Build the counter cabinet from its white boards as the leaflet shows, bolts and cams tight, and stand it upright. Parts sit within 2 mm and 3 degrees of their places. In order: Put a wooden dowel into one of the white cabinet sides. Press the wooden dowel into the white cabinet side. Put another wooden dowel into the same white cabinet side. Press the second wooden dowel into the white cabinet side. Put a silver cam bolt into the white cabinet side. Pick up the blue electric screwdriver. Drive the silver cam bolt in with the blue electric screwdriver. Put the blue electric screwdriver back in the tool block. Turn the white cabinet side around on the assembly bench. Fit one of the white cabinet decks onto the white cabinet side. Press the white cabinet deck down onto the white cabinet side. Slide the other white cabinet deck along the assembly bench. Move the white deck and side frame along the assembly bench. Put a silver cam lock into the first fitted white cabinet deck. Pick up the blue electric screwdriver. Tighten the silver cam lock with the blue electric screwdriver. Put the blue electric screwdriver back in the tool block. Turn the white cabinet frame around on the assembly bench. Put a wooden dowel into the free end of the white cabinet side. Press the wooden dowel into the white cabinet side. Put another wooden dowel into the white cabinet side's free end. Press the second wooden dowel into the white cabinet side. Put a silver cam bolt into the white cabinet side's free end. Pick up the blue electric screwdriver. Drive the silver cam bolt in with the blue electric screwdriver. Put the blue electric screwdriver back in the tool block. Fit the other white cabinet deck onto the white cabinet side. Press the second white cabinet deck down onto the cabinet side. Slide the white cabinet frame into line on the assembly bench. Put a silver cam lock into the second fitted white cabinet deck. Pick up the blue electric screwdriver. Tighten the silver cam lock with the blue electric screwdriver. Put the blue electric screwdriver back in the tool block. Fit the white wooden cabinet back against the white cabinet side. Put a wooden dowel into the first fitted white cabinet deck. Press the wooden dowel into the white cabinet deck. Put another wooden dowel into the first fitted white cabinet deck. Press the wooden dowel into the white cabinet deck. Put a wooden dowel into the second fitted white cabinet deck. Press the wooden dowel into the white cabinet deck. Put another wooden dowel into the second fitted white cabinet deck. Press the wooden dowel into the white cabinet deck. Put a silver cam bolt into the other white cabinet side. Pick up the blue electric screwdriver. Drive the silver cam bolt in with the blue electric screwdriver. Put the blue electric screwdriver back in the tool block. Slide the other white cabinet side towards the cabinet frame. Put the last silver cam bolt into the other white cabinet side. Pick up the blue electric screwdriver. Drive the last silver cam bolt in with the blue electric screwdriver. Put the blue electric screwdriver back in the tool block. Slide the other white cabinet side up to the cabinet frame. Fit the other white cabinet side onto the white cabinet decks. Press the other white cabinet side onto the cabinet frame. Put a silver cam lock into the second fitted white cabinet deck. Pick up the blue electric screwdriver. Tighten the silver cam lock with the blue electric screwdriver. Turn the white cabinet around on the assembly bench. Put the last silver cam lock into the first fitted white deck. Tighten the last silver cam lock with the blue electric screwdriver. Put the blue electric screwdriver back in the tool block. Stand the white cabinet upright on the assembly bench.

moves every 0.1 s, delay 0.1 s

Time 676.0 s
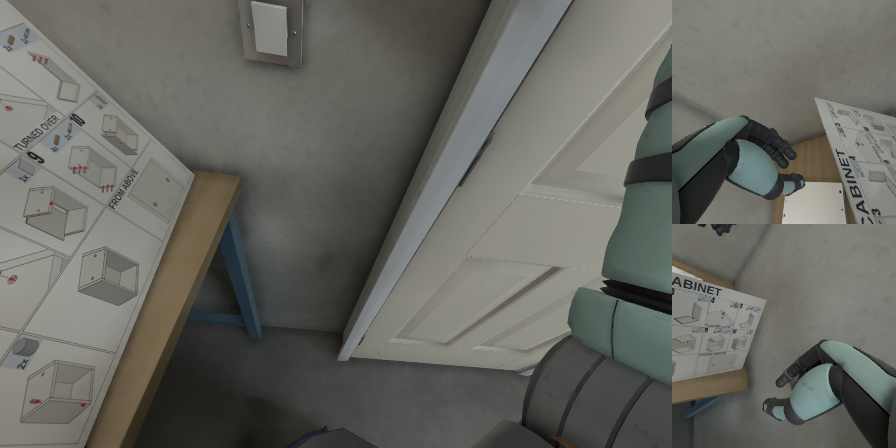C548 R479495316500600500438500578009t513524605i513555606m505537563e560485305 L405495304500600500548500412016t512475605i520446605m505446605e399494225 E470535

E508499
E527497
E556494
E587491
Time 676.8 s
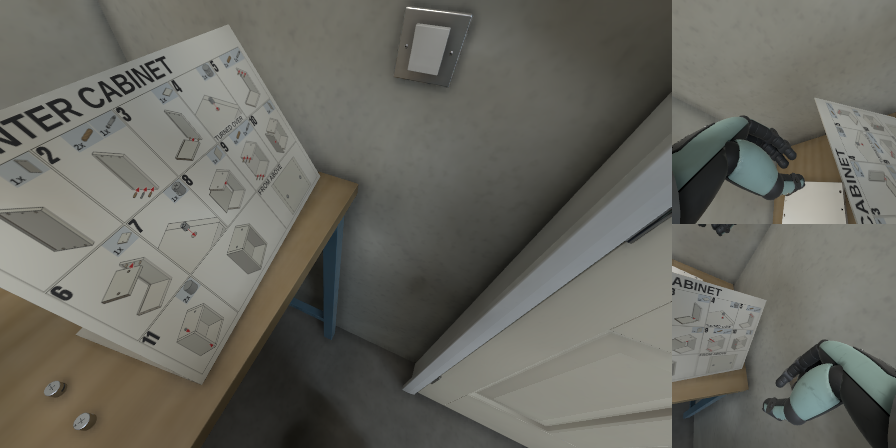C547 R525495314500600500487500599009t513524605i513555606m505537563e589486263 L457495342500600500495500400016t512475605i520446605m505446605e410494278 E503532

E655484
R500499499 L500499499 E643485
E622487
E594490
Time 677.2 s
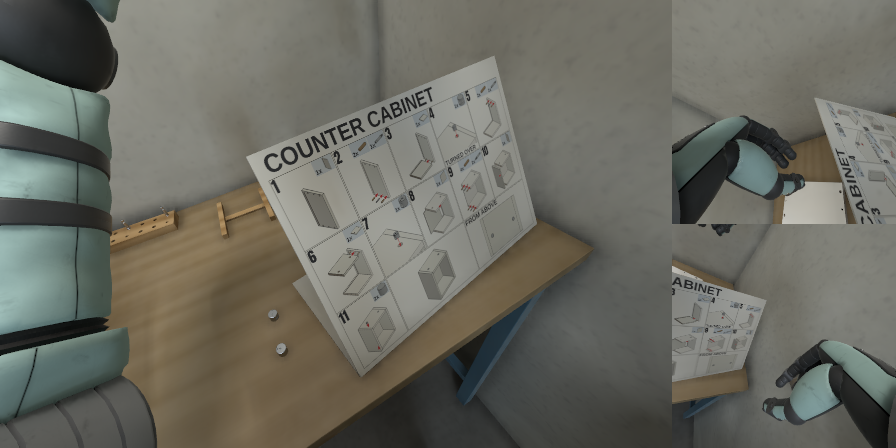C539 R569497281500600500550500587009t513524605i513555606m505537563e589488203 L531498345500600500436500423016t512475605i520446605m505446605e456497322 E541528

E561493
hold
hold
hold
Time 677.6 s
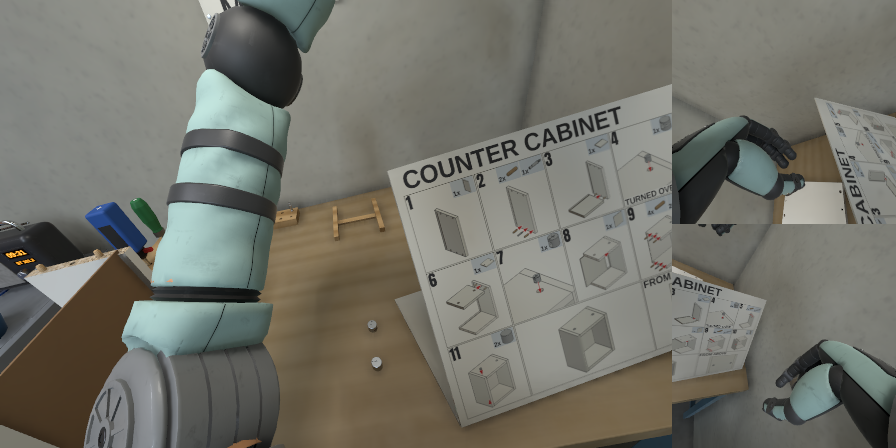C534 R579499261500600500571500571009t513524605i513555606m505537563e578489180 L560499333500600500418500443016t512475605i520446605m505446605e481498330 E556526

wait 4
Lt500501500i500498501m500501499
Lt500509501i499488502m499508493
Lt500522501i498476501m499516479
Lt500531499i495470498m500516466
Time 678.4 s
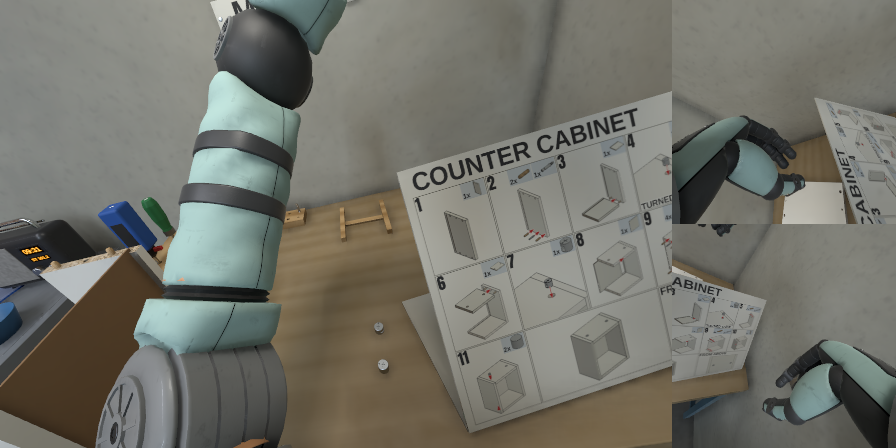C534 R580499260500600500571500570009t513524605i513555606m505537563e578489179 L561499332500600500417500444021t512479605i520440607m505451602e482498331 E556526

Lt501528498i496475497m501509466
Li495486497m501503480
Lm500501492
Lt500503499m500500496
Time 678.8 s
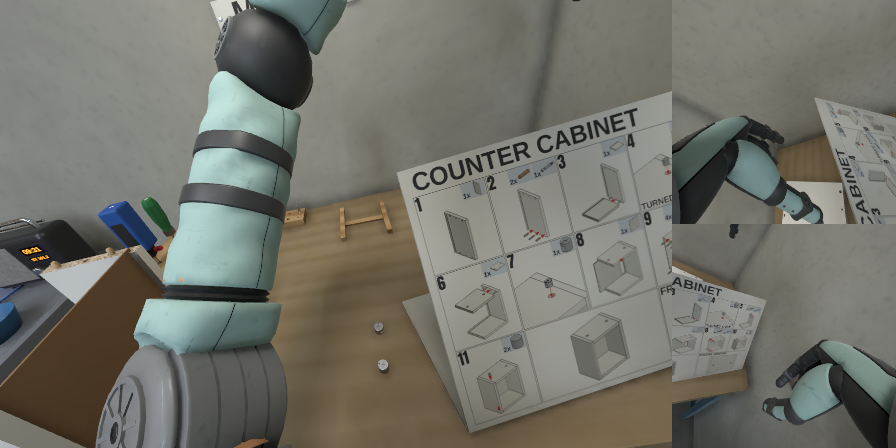C534 R580499260500600500571500570009t513524605i513555606m505537563e578489179 L561499332500600500417500444059t513509604i514412604m505464566e482498331 E556526

hold
Lt499498501i499502501
L498497500503500497500t500489501i500510501m500499499
L496495502508500493500t500484501i500516501
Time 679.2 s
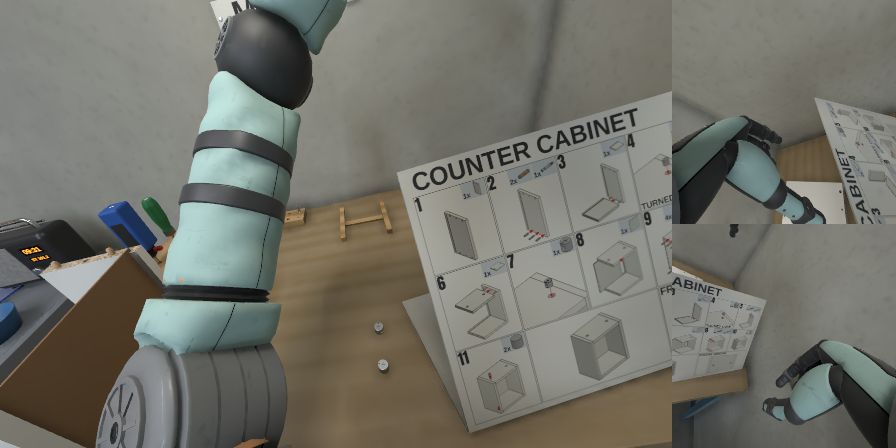C534 R580499260500600500571500570009t513524605i513555606m505537563e578489179 L561499332500600501417501444059t513510603i513412604m505464563e481498331 E556526

L489500511511498489500t500488501i500511501
L481510524512493485500t500492500i500510500
L474519534509488484500t500497499i500511500
L469525538503484486500t500499498i500511500
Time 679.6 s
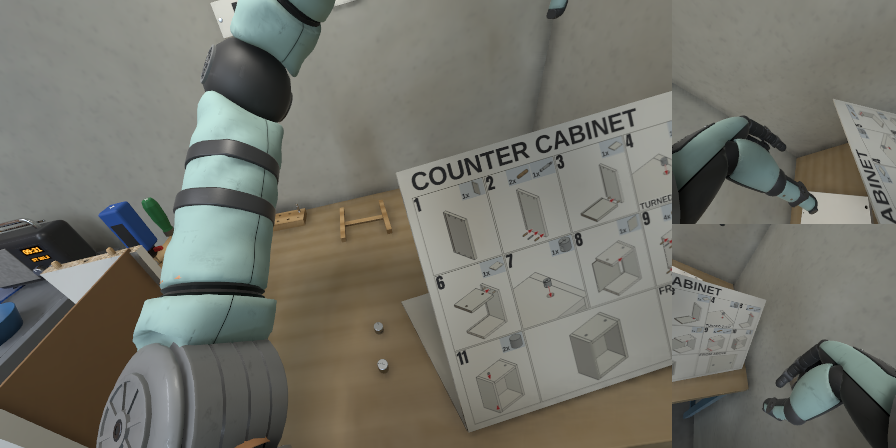C534 R580499260500600500571500570009t513524605i513555606m505537563e577489179 L556502341518597518424525440037t513495606i513428606m505463562e467506340 E556526

L466528538499482490500t500494499i500511500
L465528537496480492500t500490500i500511500
L464527536495478494500t500490500i500506500
L463526535494478496500t500489500i500506500
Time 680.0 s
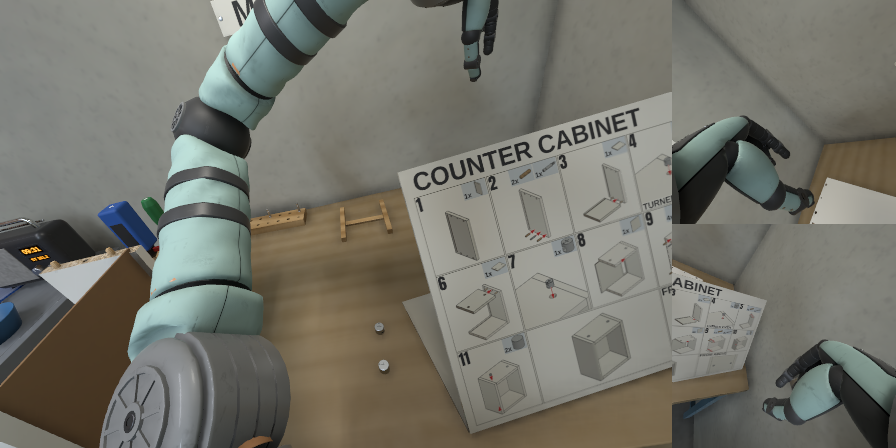C534 R580499260500600500571500570009t513524605i513555606m505537563e578489179 L542514358528594522449534421024t513489605i513441606m505463562e450515343 E556526

L462526534493477497500t500489500
L461526534492476498500t500496499i500508498
L460525533492476499500t501483495i502519493m500500498
L459524532492475500500t500497500i500499500m500501500
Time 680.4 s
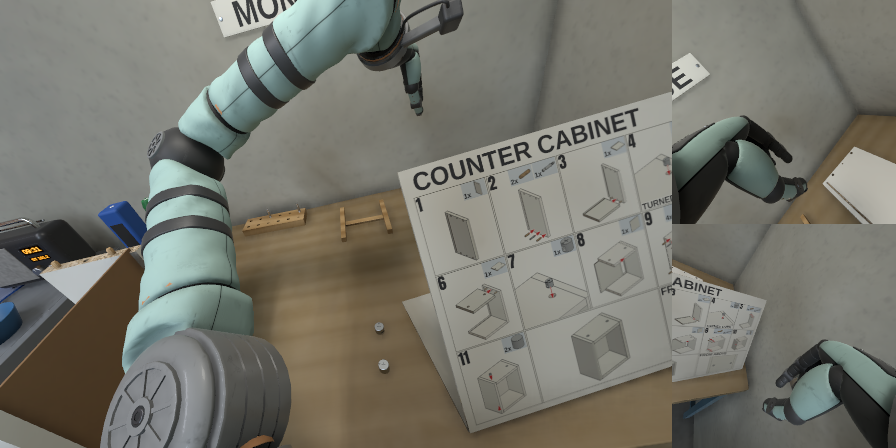C534 R580499260500600500571500570009t513524605i513555606m505537563e578489179 L525527374525595521481526405011t513479604i513448605m505463562e439521342 E556526

L458523531492474501500t501490498i501506498m500500499
L457523530492474502500t501483494i502512495m500500498
L457523529492475502500t499504501i499493502m500500501
L456523528492475503500m500500501
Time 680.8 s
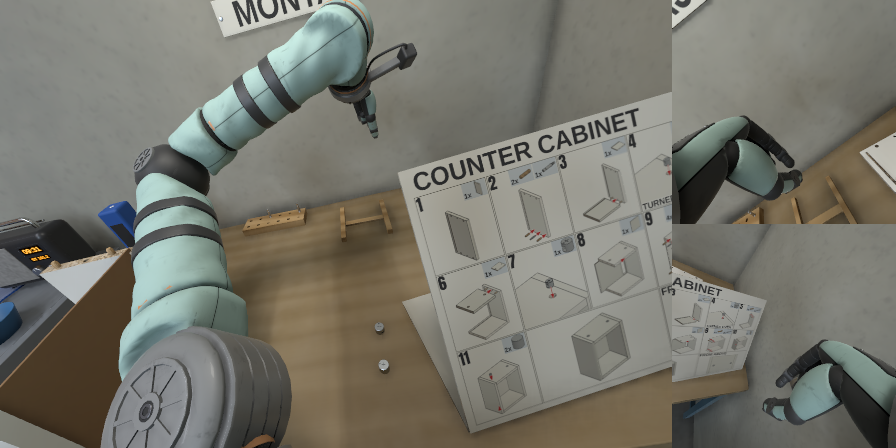C534 R580499260500600500571500570009t513524605i513555606m505537563e578489179 L506538388517597517519514403000t514466602i515458602m505463561e433524341 E556526

L455523527492475503500
L455523527492475503500
L454524526493476504500
L454524525494477505500
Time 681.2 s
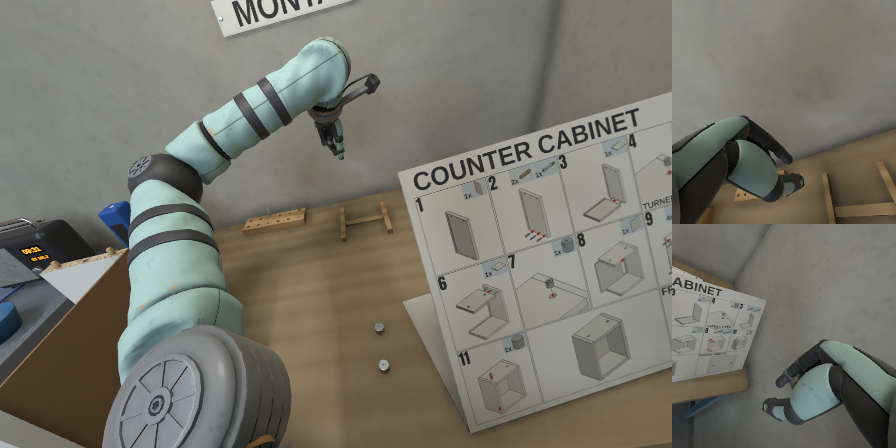C534 R580499260500600500571500570009t513524605i513555606m505537563e578489179 L486549400508599509553503416009t512476604i513446606m505463562e431526341 E556526

L455525523494479504500
L455527522495481504500
L456531520496485504500
L459535517498491502500
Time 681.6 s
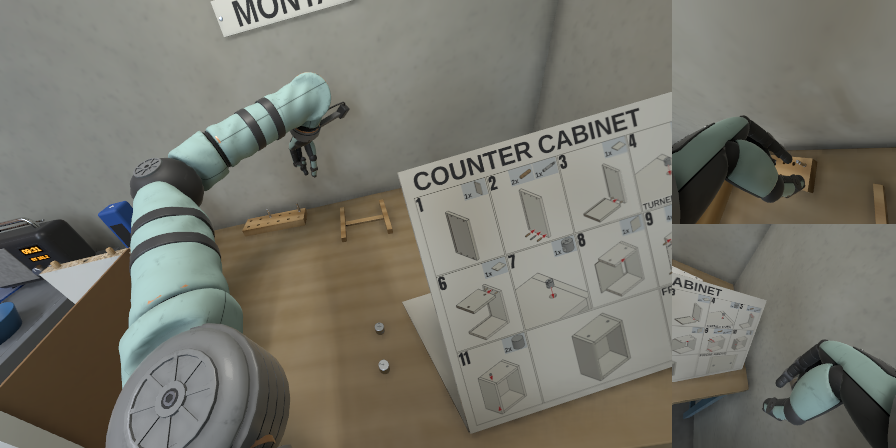C534 R580499260500600500571500570009t513524605i513555606m505537563e578489179 L465562411500600501576501436009t512476604i513446606m505463562e430528341 E556526

L469535512499496501500
L481531506
L491520502
L497507500501500500500
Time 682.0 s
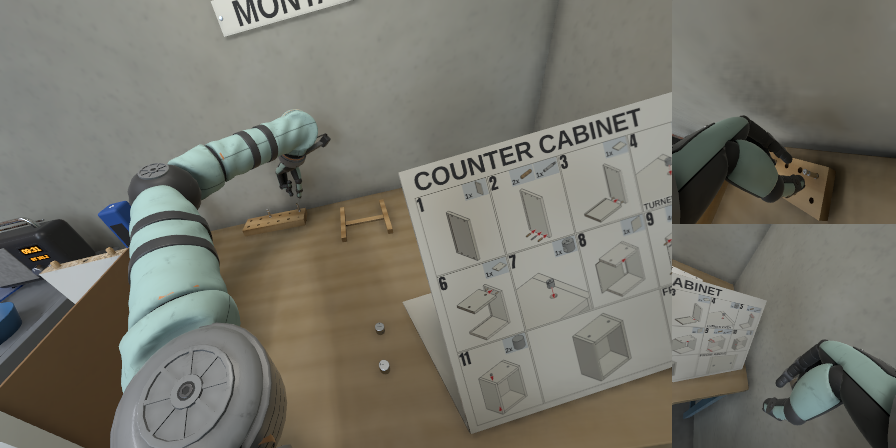C534 R580499260500600500571500570009t513524605i513555606m505537563e578489179 L454577415499600499580501440009t512476604i513446606m505463562e429529340 E556526

hold
hold
hold
L500498498
L501500498
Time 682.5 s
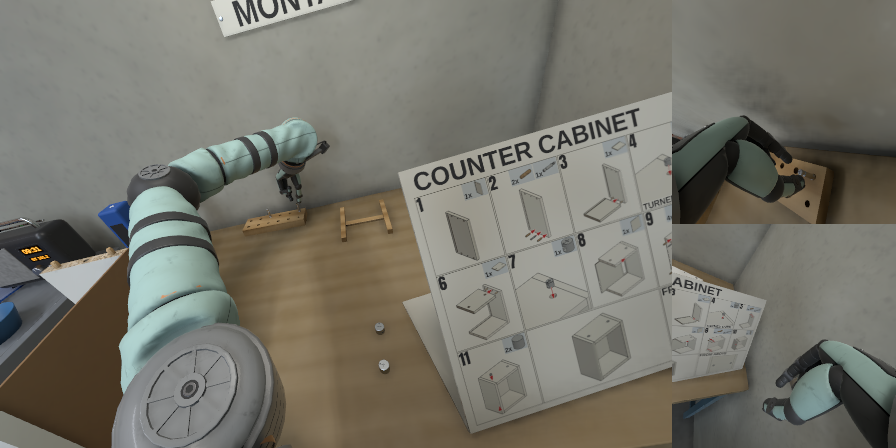C534 R580499260500600500571500570009t513524605i513555606m505537563e578489179 L453578416499600500580501440009t512476604i513446606m505463562e428529340 E556526

L501506498500500499500
L501511498500500498500
L501511499500500498500
L500509499
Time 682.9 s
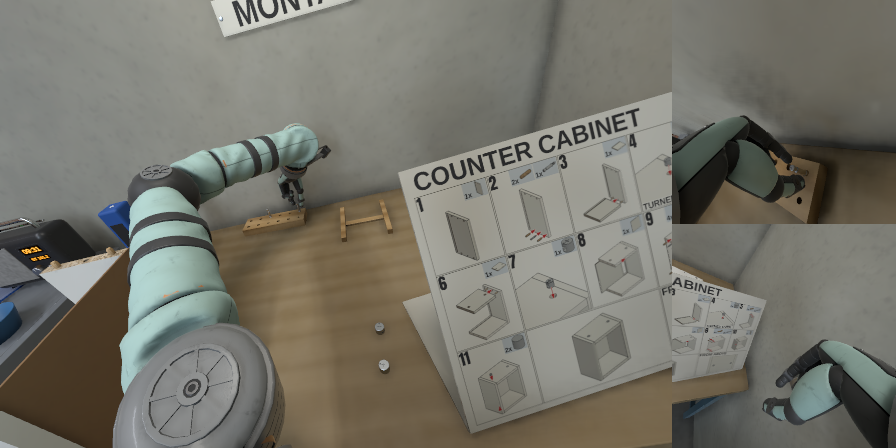C534 R580499260500600500571500570009t513524605i513555606m505537563e578489179 L454583416501600499580499440009t512476604i513446606m505463562e428529341 E556526

hold
L500499498
L500498498
hold
Lt500497500i500504500
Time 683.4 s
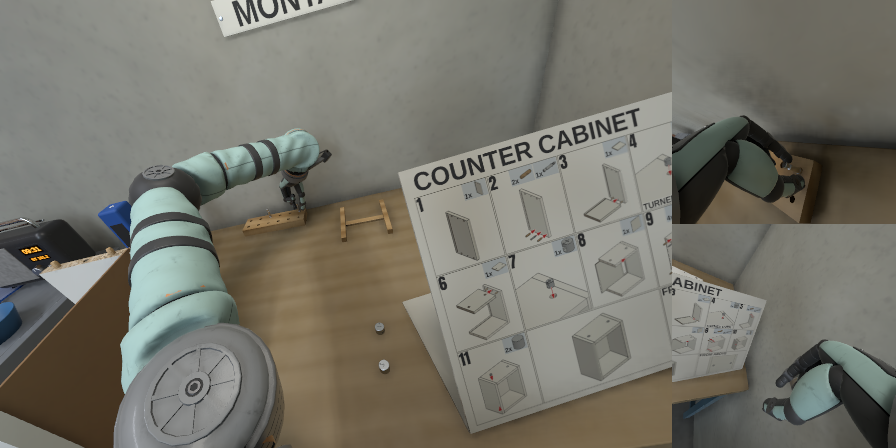C534 R580499260500600500571500570009t513524605i513555606m505537563e578489179 L454584416501600499580499440009t512476604i513446606m505463562e428529341 E556526

Lt500495500i500506500
hold
Lt500496500
Lt501499500i501504499
Lt501496499i501506498m500500498
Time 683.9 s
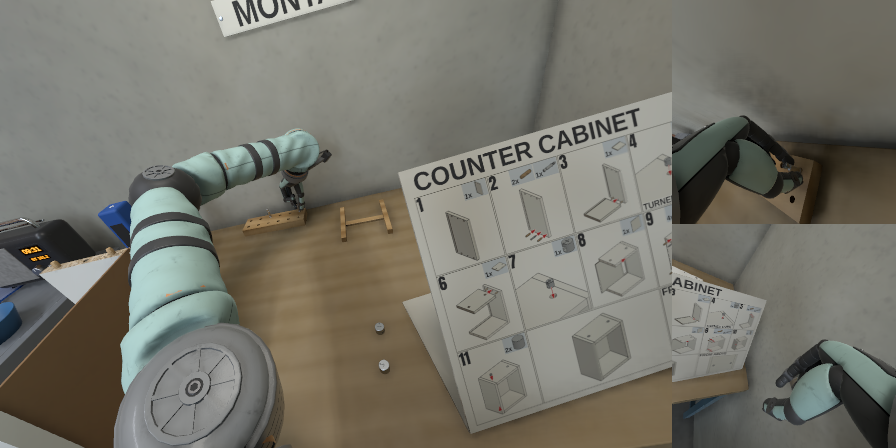C534 R580499260500600500571500570009t513524605i513555606m505537563e578489179 L454584416501600499580499440002t512471604i513451606m505463562e428529341 E556526

Lt501500500i500502500m500500501
Lt500496499i500504499m500500499
Lm500500498
Lt500496499
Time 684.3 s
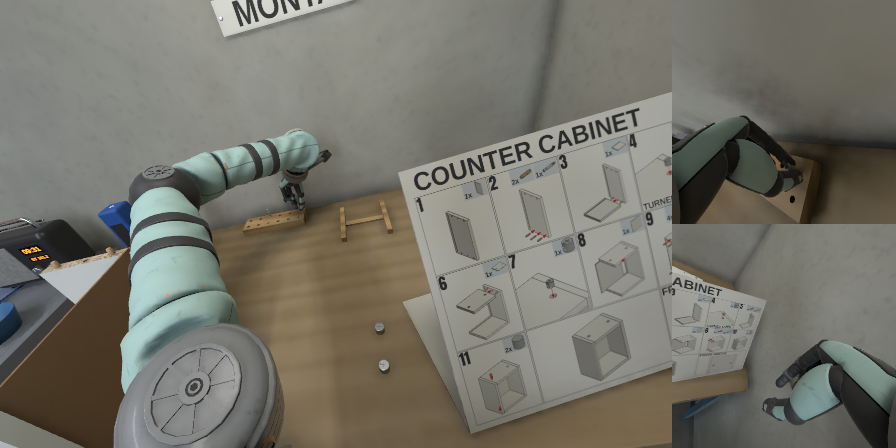C534 R580499260500600500571500570009t513524605i513555606m505537563e578489179 L454584416501600499580499440000t513470604i514454605m505463562e428529341 E556526

Lm500500497
L500497498i501504499m500500497
L500495498
L500494499m500500498
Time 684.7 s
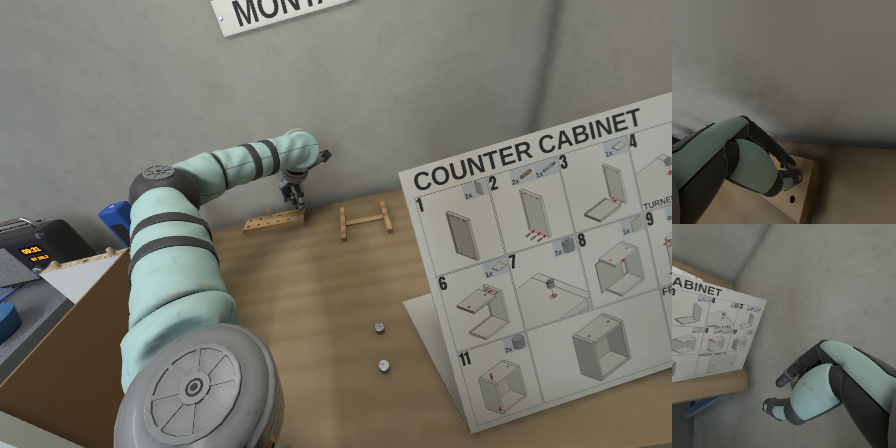C534 R580499260500600500571500570009t513524605i513555606m505537563e578489179 L454584415501600499580499440000t513470604i514454605m505463558e428529340 E556526

L500495499
Li500503499
Lt501498499i500502499m500500501
Lt501498500i500501500
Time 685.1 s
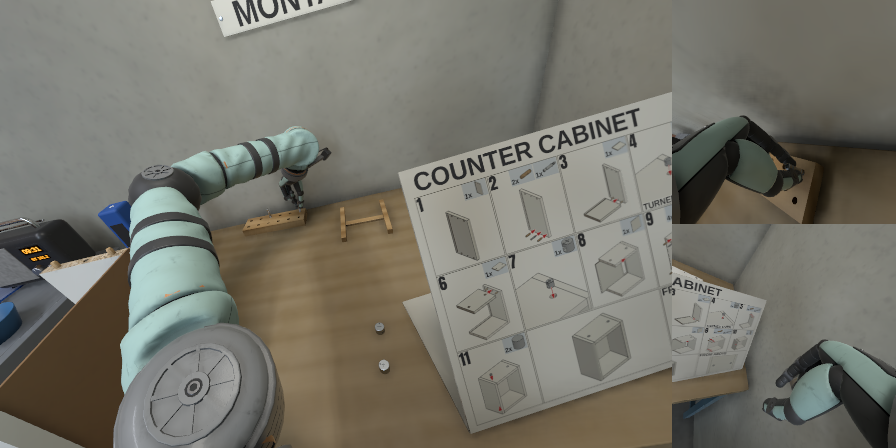C534 R580499260500600500571500570009t513524605i513555606m505537563e578489179 L454583416501600499580499440000t513470604i514455605m505463557e428529340 E556526

Lm500500502
Lt500497499i500503499
hold
L499497498t500497499
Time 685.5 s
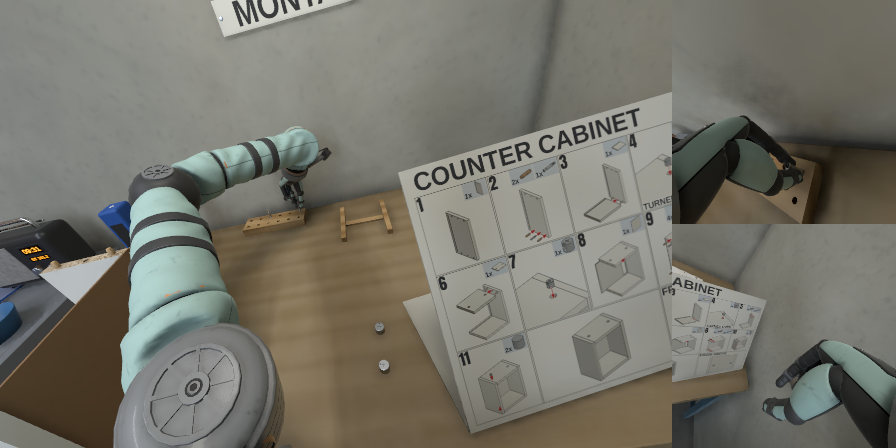C534 R580499260500600500571500570009t513524605i513555606m505537563e578489179 L454583416501600499580499440000t513470604i514454605m505463559e428529340 E556526

L499493498t500498500
L500488499t500497500
L501483498t500496499
L504477495500502500500t500497499
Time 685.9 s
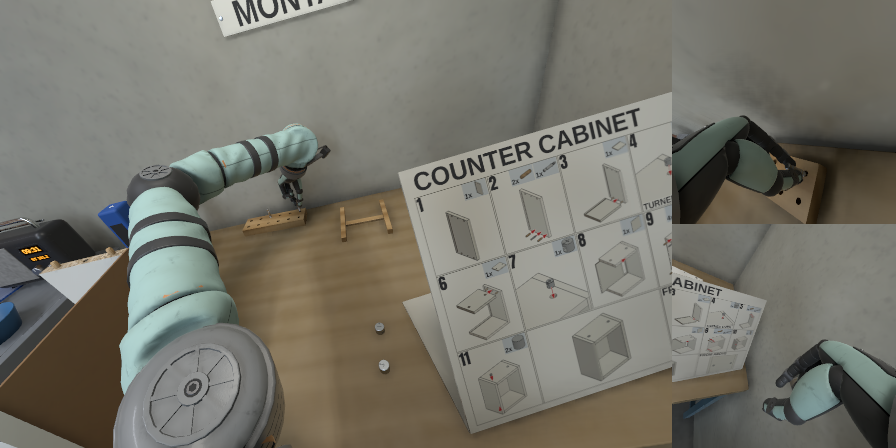C534 R580499260500600500571500570009t513524605i513555606m505537563e578489179 L454580416501600499580499440000t513470605i514454605m505463559e428529340 E556526

L515468486499507501500
L528462476499512502500i500502500
L538466469499517502500t500498500m500500501
L544474466498521502500
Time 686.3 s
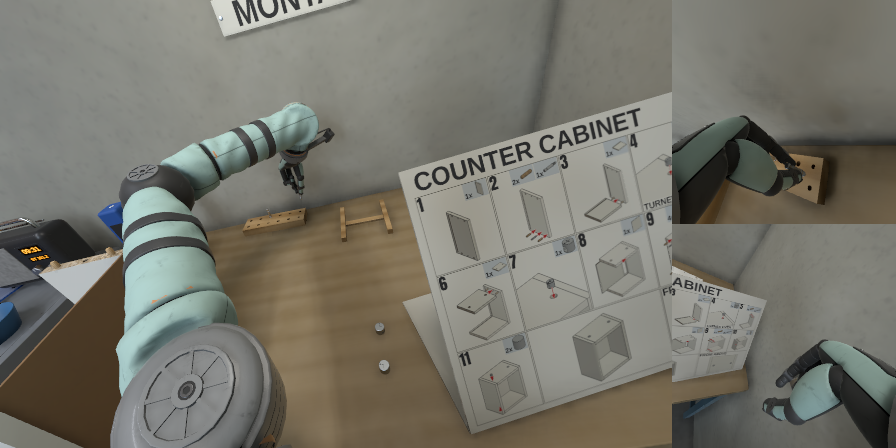C534 R580499260500600500571500570009t513524605i513555606m505537563e578489179 L463567409499600499572500430000t513470604i514454606m505463559e427527339 E556526

L547480466497523501500t500499500i500502499
L548485465497525501500m500500501
L549489465497526501500
L550491465497527501500m500500501
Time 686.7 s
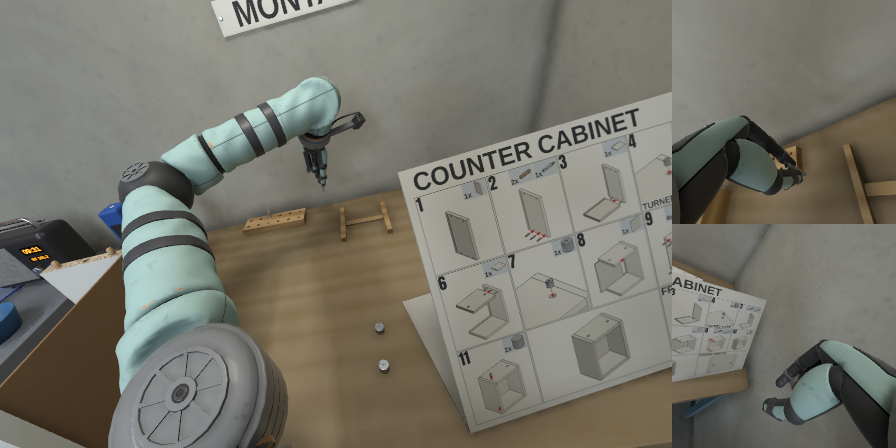C534 R580499260500600500571500570009t513524605i513555606m505537563e578489179 L483560394495600497543499410000t513470605i514454606m505463560e429526340 E556526

L551494465497528501500
L551498466496529500500
L551501468496529499500
L549503470497529499500e522498508
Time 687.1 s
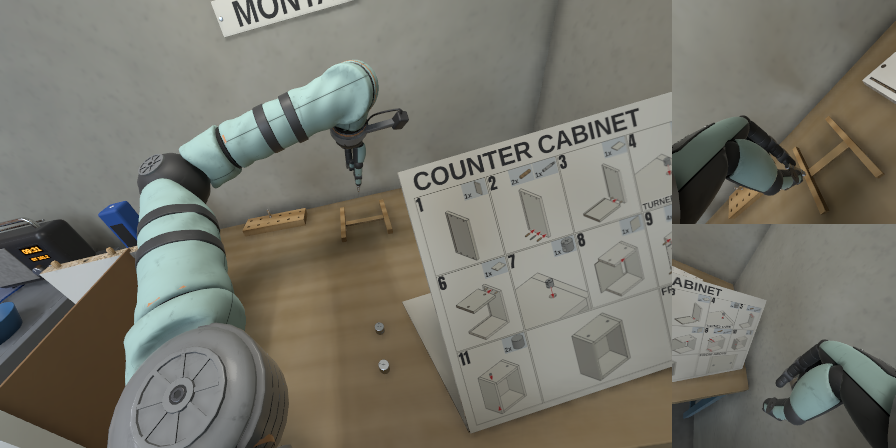C534 R580499260500600500571500570009t513524605i513555606m505537563e578489179 L505558380492600495502495400000t513470605i514454605m505463561e437526344 E556526

L547506471497530499500i500501500e521498507
L546507473497530498500m500500501e522500507
L544510475497530498500e522502507
L543512477497529497500
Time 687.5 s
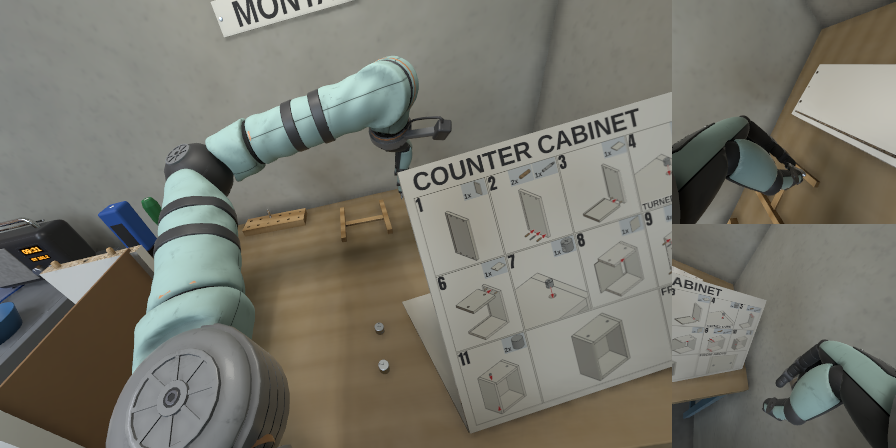C534 R580499260500600500571500570009t513524605i513555606m505537563e578489179 L525561369490599495459491409000t513470605i513453606m505463561e446526346 E556526

L540514479497529496500
L538516482498530496500
L534517484499529496500
L530518486499528496500
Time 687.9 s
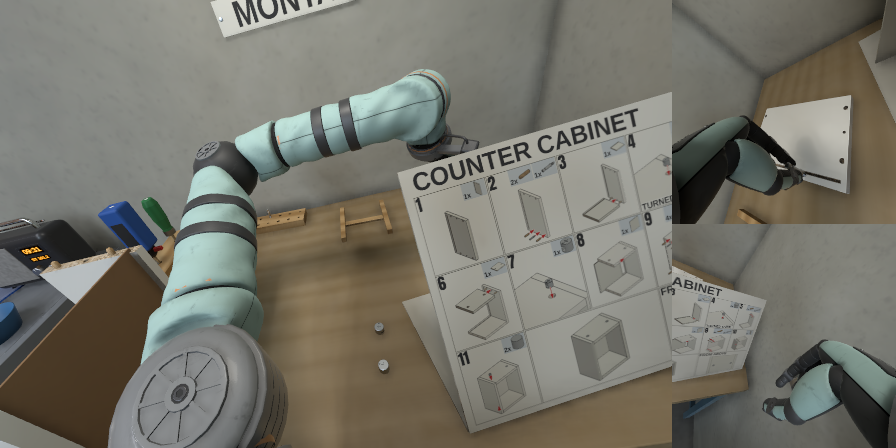C534 R580499260500600500571500570009t513524605i513555606m505537563e578489179 L542568361492600496424491436000t513470605i513453606m505463561e453529349 E556526

L526518489499527496500
L522517491500526495500
L516516493501524495500
L511514495501522496500
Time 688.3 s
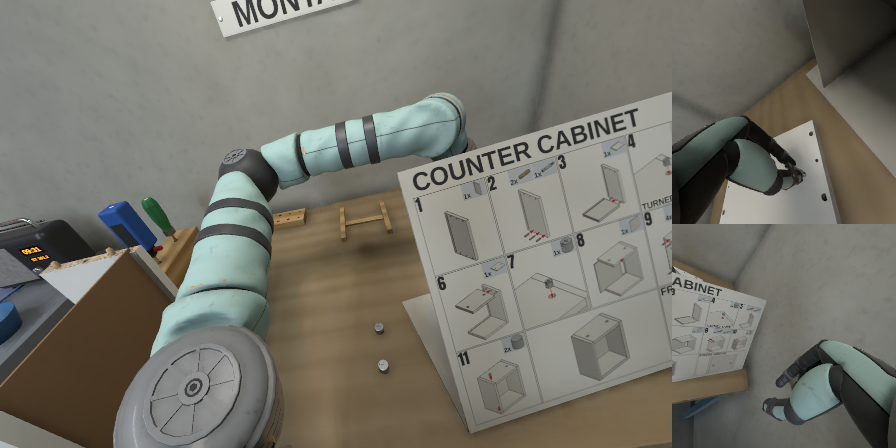C534 R580499260500600500571500570009t513524605i513555606m505537563e578489179 L553576356496600498405496471000t513470605i513453606m505463561e458535351 E556526

L506509497501518497500
L503506498501512497500
L501502498501506498500
hold
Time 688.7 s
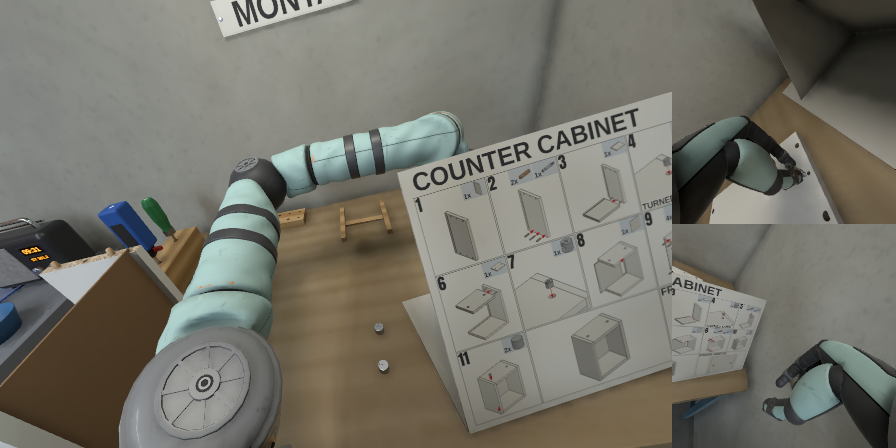C534 R580499260500600500571500570009t513524605i513555606m505537563e578489179 L555581356500600500400500493000t513470605i513453606m505463561e459538351 E556526

hold
L501500501497500499500
L503502502494500498500
L502501501495500498500
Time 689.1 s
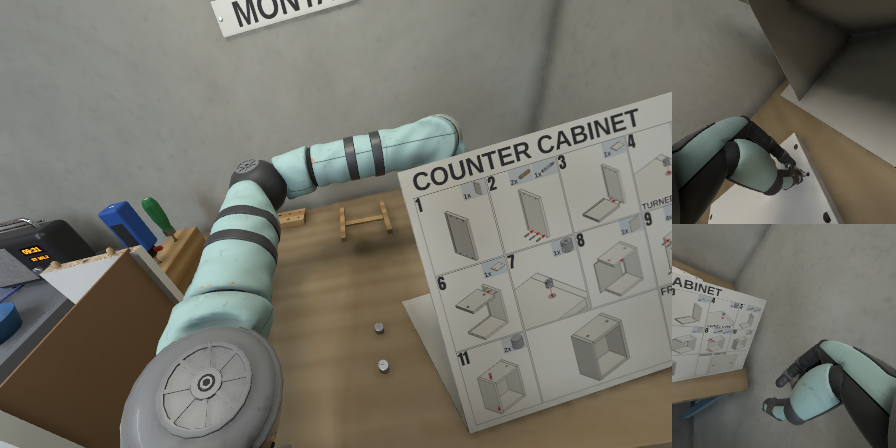C534 R580499260500600500571500570009t513524605i513555606m505537563e578489179 L556581356501600497400501494000t513470605i513453606m505463561e459539352 E556526

Le503498500
L500498498
hold
hold
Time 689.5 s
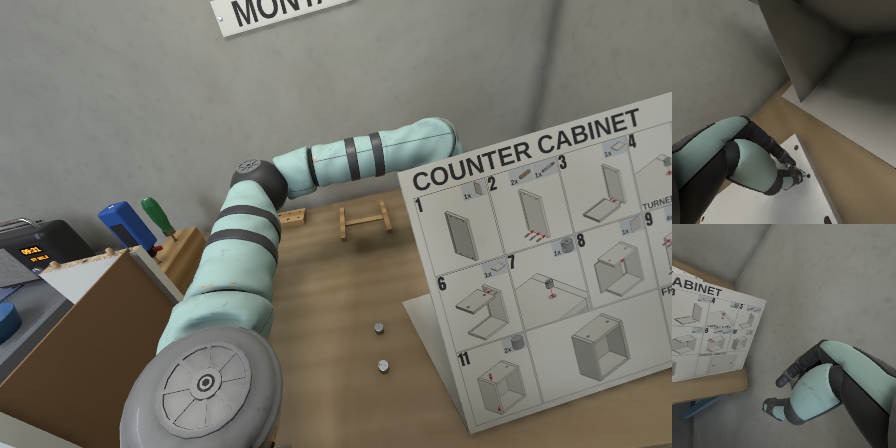C534 R580499260500600500571500570009t513524605i513555606m505537563e578489179 L556582356502600494400502494000t513470605i513453606m505463561e459538351 E556526

L500499498
L500500498
L499501498
L499501498
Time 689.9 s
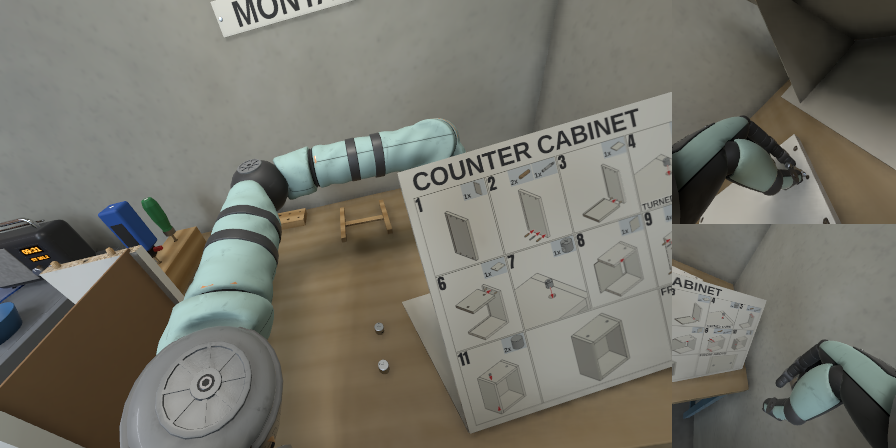C534 R580499260500600500571500570009t513524605i513555606m505537563e578489179 L557582356502600494400502494000t513470605i513453606m505463561e459538351 E556526

L499501499
L500501499
L500501499
L500500498500501500500
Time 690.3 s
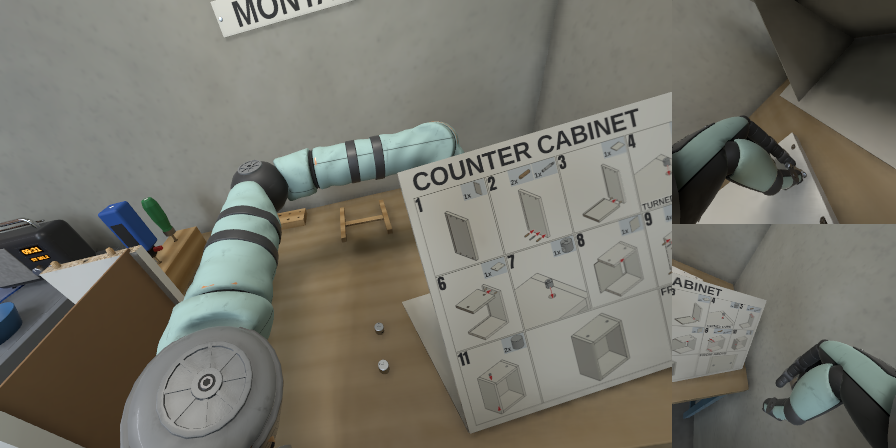C534 R580499260500600500571500570009t513524605i513555606m505537563e578489179 L557584356502600494400502494000t513470605i513453606m505463561e459539352 E556526

L500499498500507500500
L500499498500513500500
L500499499500516500500
L500498499500518500500
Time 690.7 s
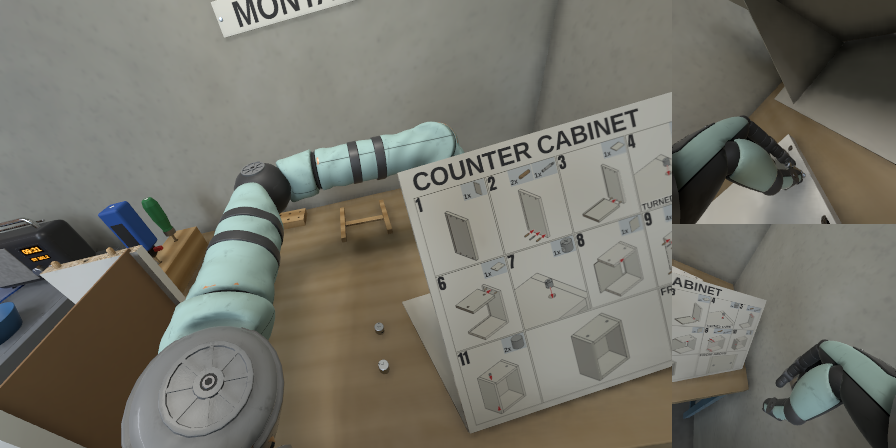C534 R580499260500600500571500570009t513524605i513555606m505537563e578489179 L557584356502600493400502507000t513470605i513453606m505463561e461541352 E556526

L499498498500519500500
L499499498501518500500
L500498498501518500500
L500498498500517500500
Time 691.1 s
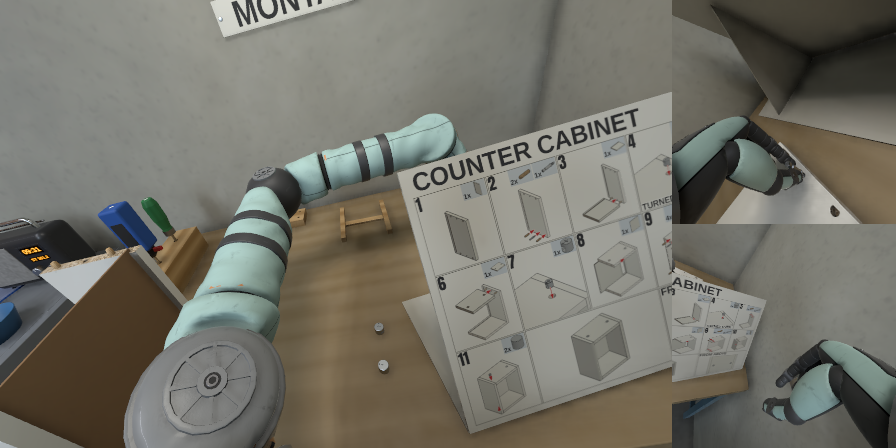C534 R580499260500600500571500570009t513524605i513555606m505537563e578489179 L556584356500600494406502535000t513470605i513453606m505463561e465544352 E556526

L500498498500510500500
L500499499500503500500
hold
L499498498500500500500
